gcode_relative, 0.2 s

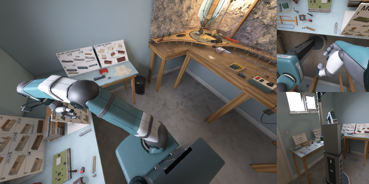R 382 304 360, -70 -67 -25, 15 21 -97, 20, tips 17 23 107, 17 72 108, 6 43 74. Base. Camera 2 132 858, 53 -34 -78, -54 -84 0

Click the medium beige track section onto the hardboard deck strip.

G91 G1 X0.0 Y0.0 Z0.0 A0.0 B0.0 C0.0 S19.7
M100 (base) -49.2 0.3 -1.0
